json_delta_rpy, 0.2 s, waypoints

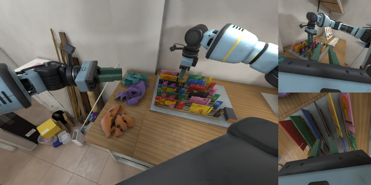R 544 -407 146, -1 0 -100, 70 -71 0, 26. L 490 -61 286, -21 -98 -5, -98 21 1, 26. Base. Camera 191 -27 505, 64 -23 -73, -34 -94 0

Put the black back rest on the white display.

{"right": {"position": {"x": 17.4, "y": 11.6, "z": -2.9}, "rotation": {"roll": 0.0, "pitch": 0.0, "yaw": 7.7}}, "left": {"position": {"x": -0.1, "y": -0.1, "z": -0.1}}, "base": {"forward": 0.0, "left": 0.1, "turn_left": 0.0}}
